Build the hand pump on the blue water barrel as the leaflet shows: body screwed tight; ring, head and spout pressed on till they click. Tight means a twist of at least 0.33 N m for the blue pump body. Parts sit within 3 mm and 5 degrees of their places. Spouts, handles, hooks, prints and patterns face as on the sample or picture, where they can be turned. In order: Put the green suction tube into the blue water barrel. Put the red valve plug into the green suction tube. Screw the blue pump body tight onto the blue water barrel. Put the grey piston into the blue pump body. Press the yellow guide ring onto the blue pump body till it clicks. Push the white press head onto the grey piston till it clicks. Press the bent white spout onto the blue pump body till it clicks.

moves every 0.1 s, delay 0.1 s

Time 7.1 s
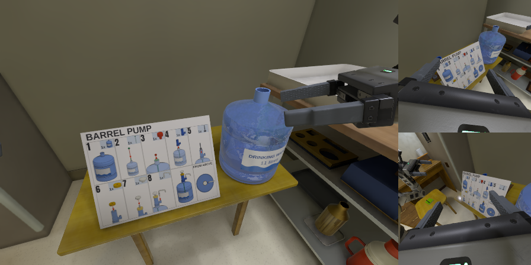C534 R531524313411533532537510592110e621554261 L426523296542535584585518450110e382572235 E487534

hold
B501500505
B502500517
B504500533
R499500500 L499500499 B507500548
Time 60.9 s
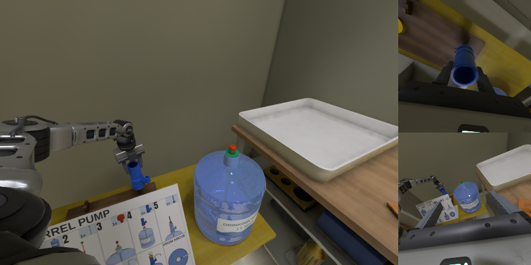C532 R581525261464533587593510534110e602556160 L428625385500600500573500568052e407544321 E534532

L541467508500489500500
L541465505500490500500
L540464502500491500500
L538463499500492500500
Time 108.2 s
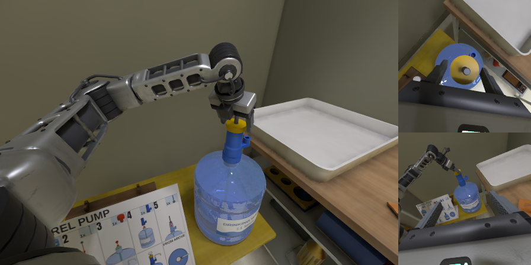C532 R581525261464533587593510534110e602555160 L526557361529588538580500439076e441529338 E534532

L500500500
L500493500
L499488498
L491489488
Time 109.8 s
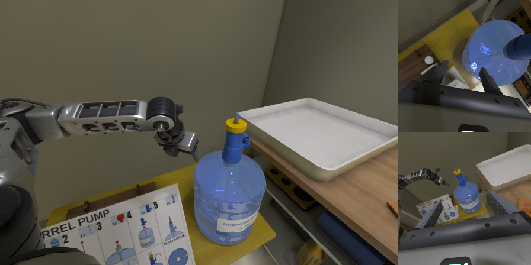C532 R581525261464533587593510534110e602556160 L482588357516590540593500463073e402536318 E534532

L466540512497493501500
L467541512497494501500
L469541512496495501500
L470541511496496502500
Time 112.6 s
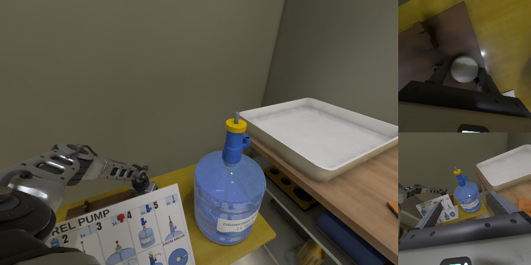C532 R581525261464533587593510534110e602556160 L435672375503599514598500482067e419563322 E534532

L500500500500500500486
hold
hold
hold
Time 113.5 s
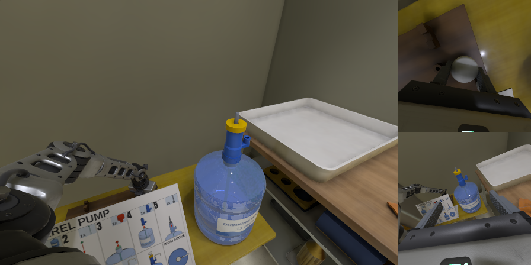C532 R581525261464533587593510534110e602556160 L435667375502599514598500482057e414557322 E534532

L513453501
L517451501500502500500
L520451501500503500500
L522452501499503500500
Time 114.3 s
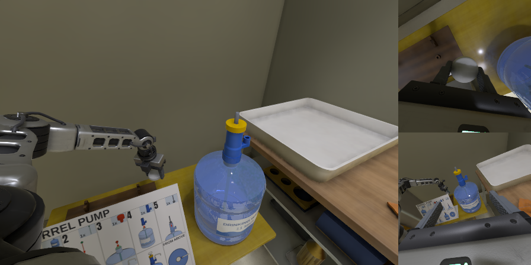C532 R581525261464533587593510534110e602556160 L452625376503599514597500475057e405540320 E534532

L527456499500504500500e504489505
L528456499499504500500
L529456498499505500500
L529457498500505500500
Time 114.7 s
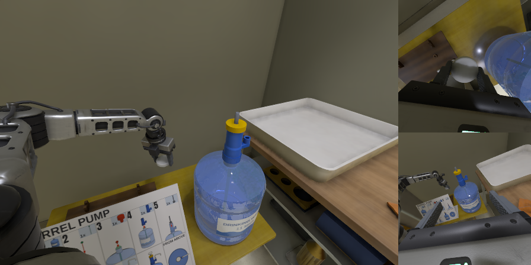C532 R581525261464533587593510534110e602556160 L464605375504599513595500468057e407536323 E534532

L530456498500504499500
L530456498500504500500
L530457498500505500500
L530458498499505500500
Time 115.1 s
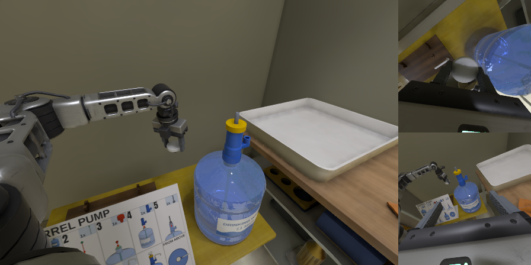C532 R581525261464533587593510534110e602556160 L477585374505599514592500462057e415533328 E534532

L530458498499505500500
L532458497500505500500
L533459495501505500500
L533460494500505500500
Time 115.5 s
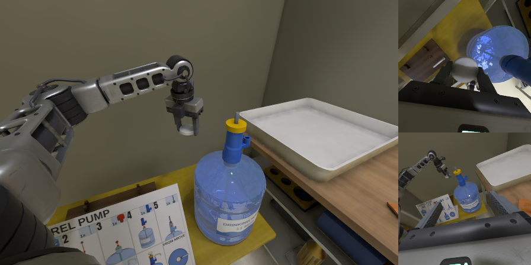C532 R581525261464533587593510534110e602556160 L491567373506599513589500455057e427528334 E534532

L534461493500505500500
L535462492500505500500e533479506
L537464490500506500500
L538468487500506500500e535477501
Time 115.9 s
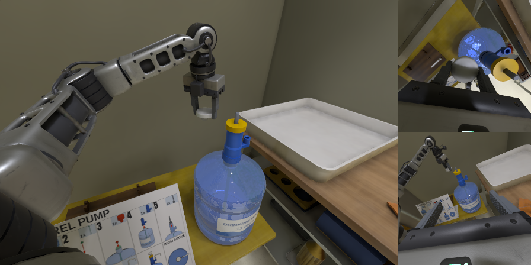C532 R581525261464533587593510534110e602556160 L506549370507599512585500448057e442519337 E534532

L539475484500505499500e531477498
L537482482500505499500
L528491484500504500500
L517499489500502500500
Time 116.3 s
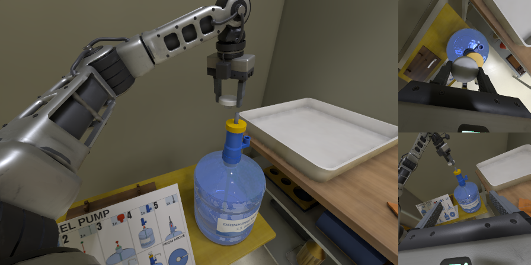C532 R581525261464533587593510534110e602556160 L522539362509599511581500441057e455512336 E534532

L507501495
hold
hold
L500500500
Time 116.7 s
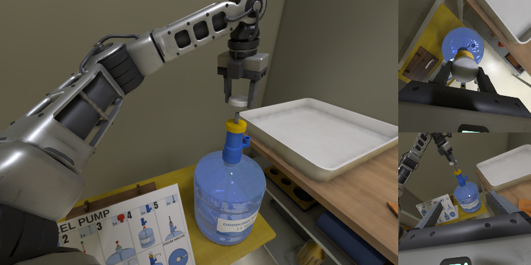C532 R581525261464533587593510534110e602556160 L525539360509599511580500440057e456512336 E534532

L500501500500500500490
L500505500
L500510500501501500500
L500512500
L500511500
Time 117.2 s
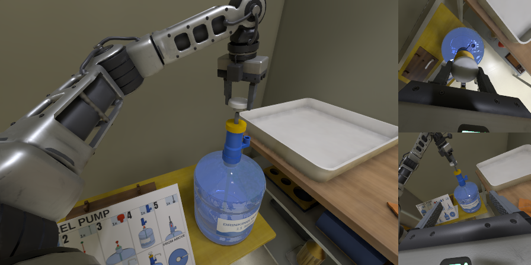C532 R581525261464533587593510534110e602556160 L525542360509599512579500439056e455514336 E534532

L500509500
L500508500
L500505500
hold
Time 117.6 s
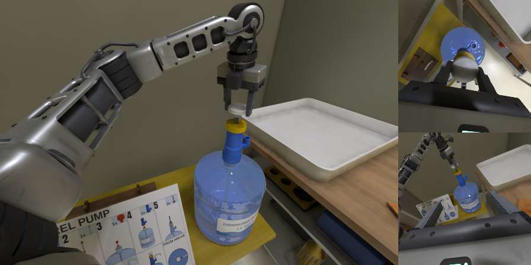C532 R581525261464533587593510534110e602556160 L525546360509599512580500439056e454515337 E534532

hold
L500506500499500501500
L500510500498500502500
L500516500497500502500
L499521500496500503500
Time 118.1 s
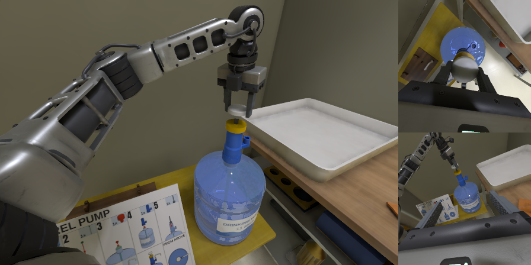C532 R581525261464533587593510534110e602556160 L526547361509599512580500440056e455516337 E534532

L499526499495500504500
L499530499
L499531500495500504500
hold
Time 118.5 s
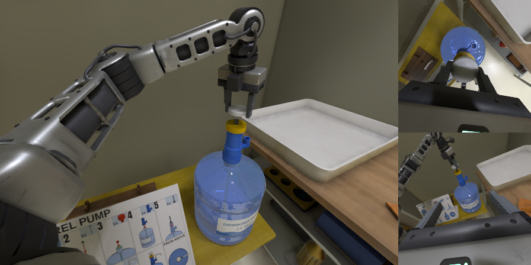C532 R581525261464533587593510535110e602556161 L526547361508599511580500440056e456516338 E534532

hold
L499523500496500502500
L499516500498500501500
L499508500499500500500
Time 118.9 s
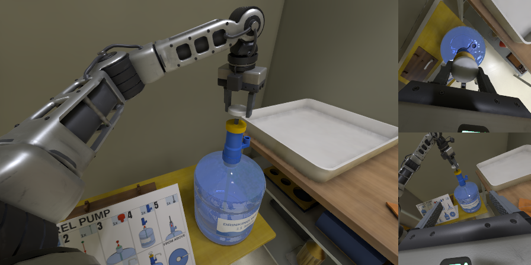C532 R581525261464533587593510534110e602556160 L526546361508599511580500440056e456516337 E534532

L500501500500500500500
L500500500501500500500
hold
hold
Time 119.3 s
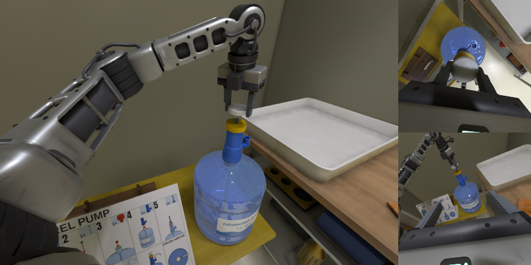C532 R581525261464533587593510534110e602555160 L526546360508599512580501440056e455515337 E534532

hold
L500500500500500500517
hold
hold
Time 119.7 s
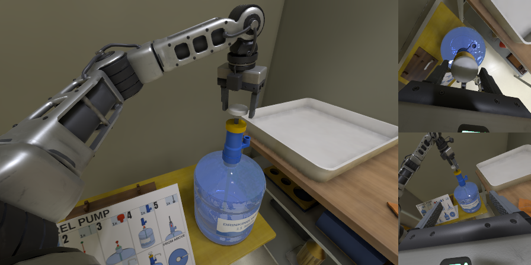C532 R581525261464533587593510534110e602556160 L526546360508599512580500440073e455515337 E534532

hold
L500499500
L500493500
L500485501
L500479505500496500500
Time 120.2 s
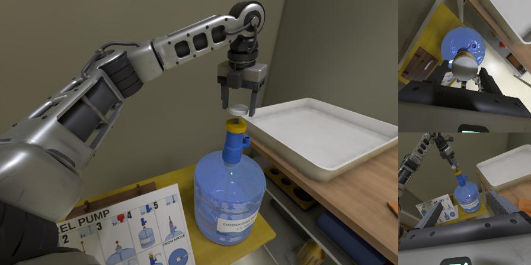C532 R581525261464533587593510534110e602556160 L525543360508599512580500440073e456514336 E534532

L499477510500491500500e507484495
L497484515500487500500e505485495
L496494518500484500497
L494501518500482500500
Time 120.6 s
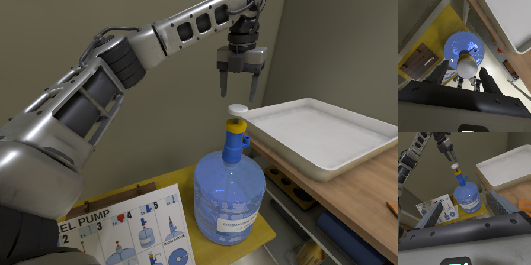C532 R581525261464533587593510534110e602556160 L524536367506599513590500456071e459509335 E534532

L493503517500481500500
L491505515500481500500
L489508513500482500500
L487511511500482500500
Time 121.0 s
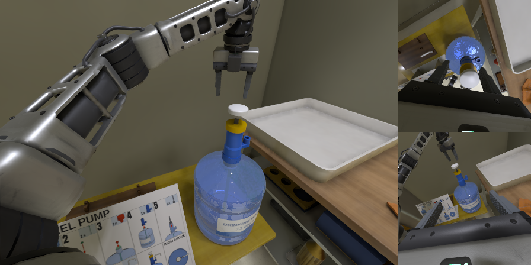C532 R581525261464533587593510534110e602556160 L520539374502599514599500487070e459509335 E534532

L486513510499482500497
L486515508499482500500
L484517506500482500500
L483519505500482500500
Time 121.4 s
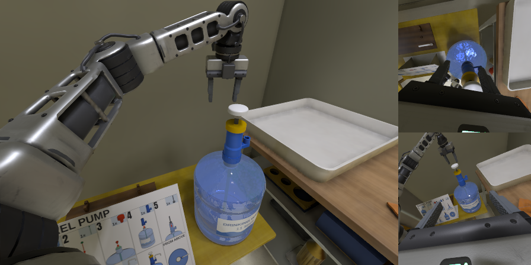C532 R581525261464533587593510534110e602556160 L514545377499599513599500511067e454512336 E534532

L481521503499482500495
L480524501498482500500
L479526501499482499500
L478528499499482499500
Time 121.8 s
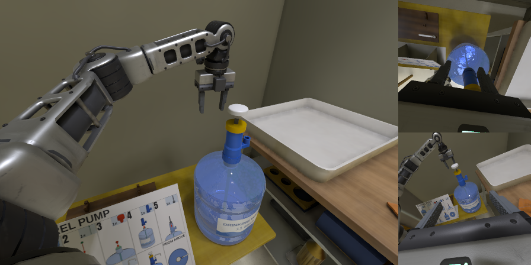C532 R581525261464533587593510534110e602556160 L505555378496599511592500538062e446518337 E534532

L476530498499482500495
L476532497499482500500
L475533495499482499500
L474534494499483499500
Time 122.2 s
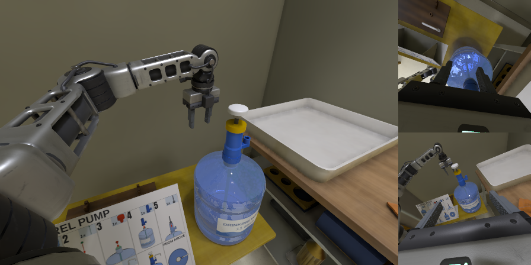C532 R581525261464533587593511534110e602556160 L494569376494599508578500562057e435524336 E534532

L473536493499483499494
L472539491498482499500
L471540490498482499497
L470541491499482499500
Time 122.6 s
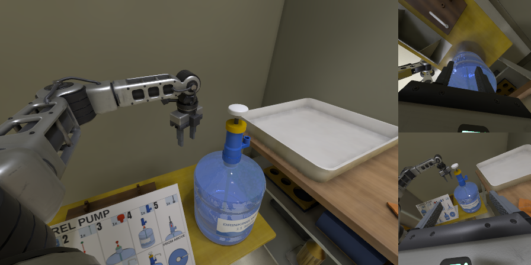C532 R581525261464533587593510534110e602556160 L482586372494600504558500581048e424531332 E534532

L470541491499482498497
L471541490499483498500
L472540490500483499500
L473540491500482499500
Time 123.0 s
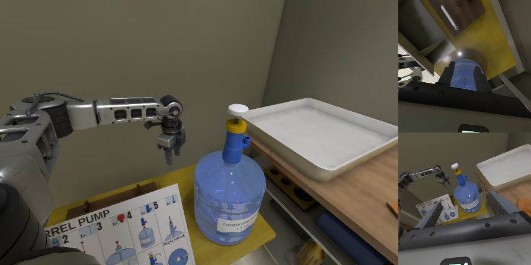C532 R581525261464533587593510534110e602556160 L469604368495600502534500594045e413536327 E534532

L473540492499482498495
L473539493499482498500e486503490
L475538493500482498497e490503492
L477536494500482498500e492505493
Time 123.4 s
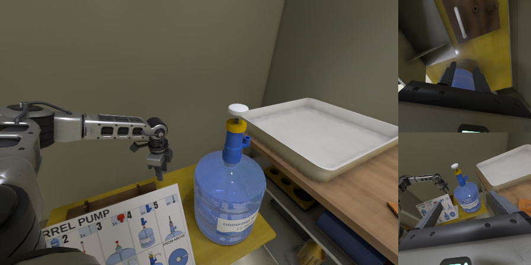C532 R581525261464533587593510534110e602556160 L458622365498600500507500600037e407538322 E534532

L477536495500482498500e494504495
L479535496500482498500e496505496
L481533498501483498497
L484531500501483497500
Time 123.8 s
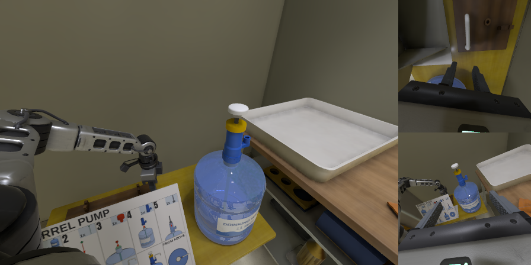C532 R581525261464533587593510534110e602555160 L448637363501600501479500598034e406541321 E534532

L489527502501483497500
L494519503500487498500
L498511503500491498500
L500505502501495499500
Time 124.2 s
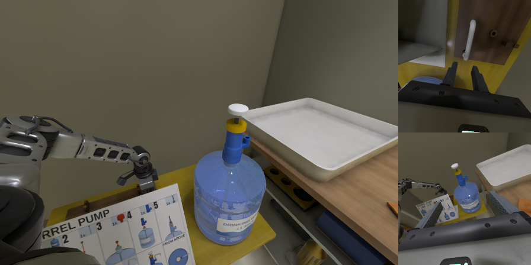C532 R581525261464533587593510534110e602556160 L445646364505600502460500592034e407544321 E534532

hold
hold
hold
L500507501
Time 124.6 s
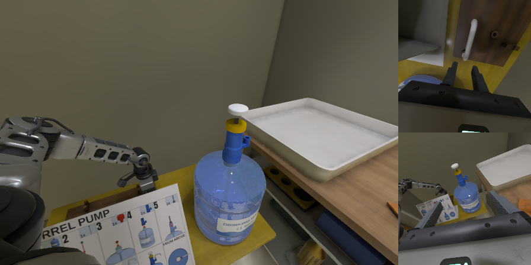C532 R581525261464533587593510534110e602556160 L445647364505600502459500591034e407544321 E534532

L500514501
L500518501
L499520500
L500518500
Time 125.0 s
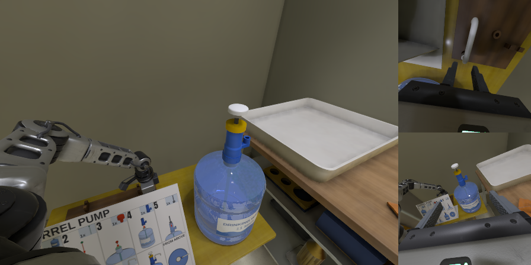C532 R581525261464533587593510534110e602556160 L445654364505600502459500591034e411548323 E534532

L500513500
L500506500
L500502500
hold
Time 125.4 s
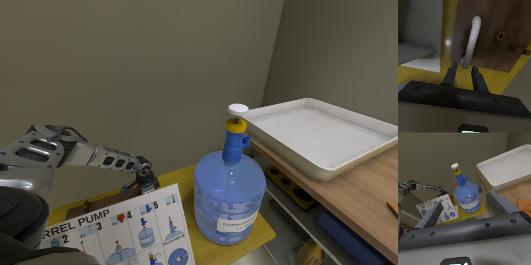C532 R581525261464533587593510534110e602556160 L445658364505600502459500591034e413550324 E534532

hold
L500500500500500500476
hold
hold
hold
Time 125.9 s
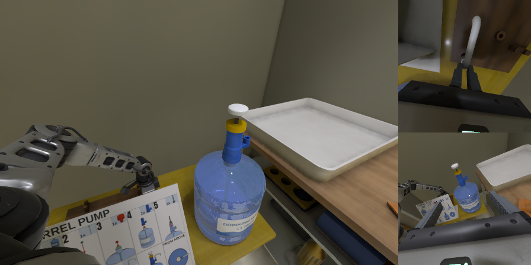C532 R581525261464533587593510534110e602556160 L445658364505600502459500591012e413550324 E534532

L500499500
L500493500499500500497
L500485499499501500500
L501482494500503500500
L503482490500506500500
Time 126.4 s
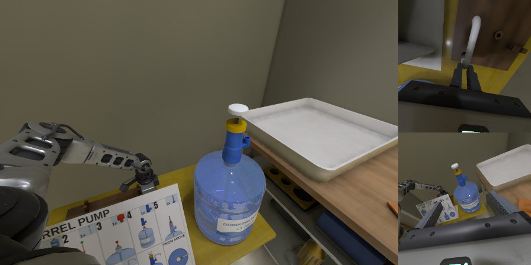C532 R581525261464533587593510534110e602556160 L445653363505600502461500592012e410547323 E534532

L508483491500511500500
L515484494500516500500
L520480500500518501500
L522474505500518501500
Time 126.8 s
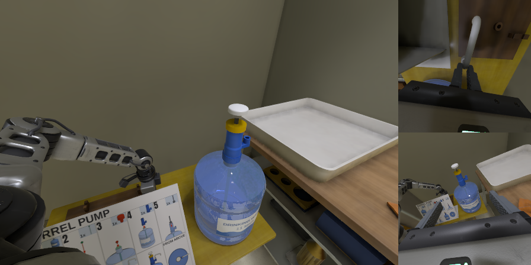C532 R581525261464533587593510534110e602556160 L451644361504600501481500598012e408544322 E534532

L524470508499518500500
L525468511499518500500
L525465513500518501500
L525463514500518501500e513492510
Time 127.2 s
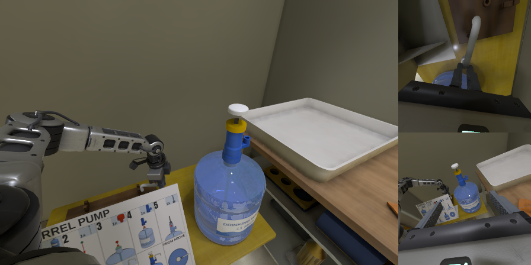C532 R581525261464533587593510534110e602556160 L461630365503600499509500600012e411541325 E534532

L526462515500518500500e516490512
L526462516500518500500
L527460517500517500500
L528459518500517500500
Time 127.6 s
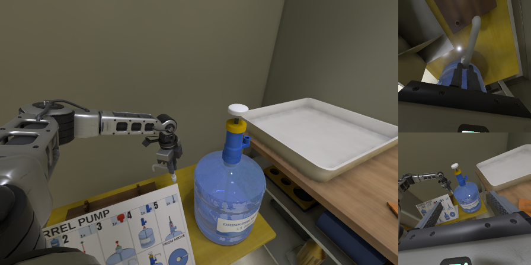C532 R581525261464533587593510534110e602556160 L473613373503600498536500593012e418537329 E534532

L527459517501518501500
L527459517501518501500
L527460517500517500500
L527462515500517500500
